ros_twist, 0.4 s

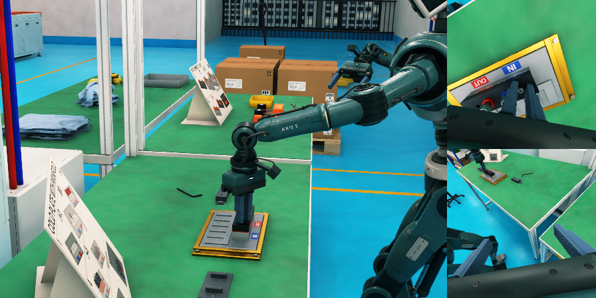R 365 -287 270, 29 77 -57, 94 -35 0, 110. L 413 631 71, 0 0 -100, 40 92 0, 14. Base. Camera -86 1964 626, 37 -89 -26, -92 -39 2

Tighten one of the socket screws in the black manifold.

right_twist: {linear: {x: 0.000, y: 0.000, z: 0.000}, angular: {x: 0.00, y: 0.00, z: 0.00}}
right_gripper: {position: 0.110}
left_twist: {linear: {x: 0.000, y: 0.001, z: 0.000}, angular: {x: 0.00, y: 0.00, z: -0.15}}
left_gripper: {position: 0.000}
cmd_vel: {linear: {x: 0.000, y: 0.000}, angular: {z: 0.000}}
